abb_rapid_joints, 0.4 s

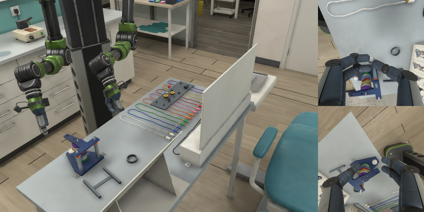R joints 34 -3 112 17 -72 154, 442 -431 201, 0 0 -100, -99 14 0, 48, tips 0 -33 145, 12 32 147, -12 32 146. L joints -48 14 85 -35 -74 -124, 482 -118 172, 5 2 -100, 99 11 5, 2, tips 0 11 130, 12 -11 132, -12 -6 129. Torso joints 836. Base. Camera 1492 -518 909, -71 44 -55, 55 83 -3
T_ROB_R: MoveAbsJ [34.3,-3.4,112.2,17.1,-72.5,154.1], vmax, fine, tool0;
T_ROB_R: g_MoveTo 47.6;
T_ROB_R: Set_thumb [0.0,-32.9,144.9];
T_ROB_R: Set_index [11.5,32.0,146.7];
T_ROB_R: Set_middle [-11.5,31.5,146.1];
T_ROB_L: MoveAbsJ [-47.6,14.2,85.2,-35.2,-74.3,-124.3], vmax, fine, tool0;
T_ROB_L: g_MoveTo 2.2;
T_ROB_L: Set_thumb [0.0,10.9,130.2];
T_ROB_L: Set_index [11.5,-10.9,131.7];
T_ROB_L: Set_middle [-11.5,-5.9,129.5];
Set_torso [836.0];
Set_base [0.0,0.0,0.0];

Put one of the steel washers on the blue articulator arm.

T_ROB_R: MoveAbsJ [34.3,-3.4,112.3,17.2,-72.5,154.1], vmax, fine, tool0;
T_ROB_R: g_MoveTo 48.3;
T_ROB_R: Set_thumb [0.0,-33.1,144.9];
T_ROB_R: Set_index [11.5,32.7,146.4];
T_ROB_R: Set_middle [-11.5,31.4,146.1];
T_ROB_L: MoveAbsJ [-49.5,29.2,63.7,-25.2,-57.0,-141.4], vmax, fine, tool0;
T_ROB_L: g_MoveTo 0.0;
T_ROB_L: Set_thumb [0.0,5.6,127.6];
T_ROB_L: Set_index [11.5,-5.7,129.0];
T_ROB_L: Set_middle [-11.5,-4.9,129.5];
Set_base [0.1,0.0,0.0];
